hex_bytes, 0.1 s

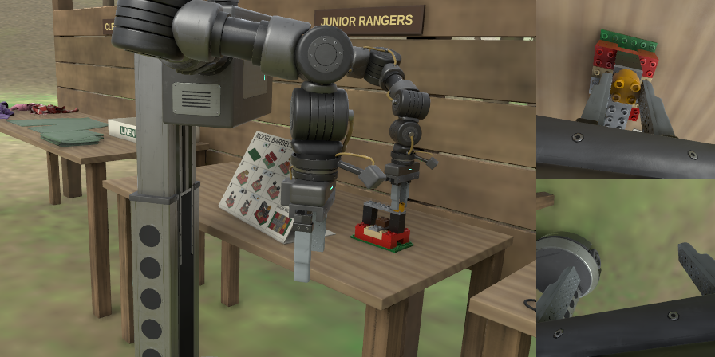R 71 289 731, 0 100 0, -26 0 -96, 110. L 389 414 1471, 1 100 0, -73 0 -68, 30. Base. Camera 541, 1 23 97, 100 -3 0

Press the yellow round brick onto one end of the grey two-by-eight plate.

8008008008008008000008028017F7800800800966800800800
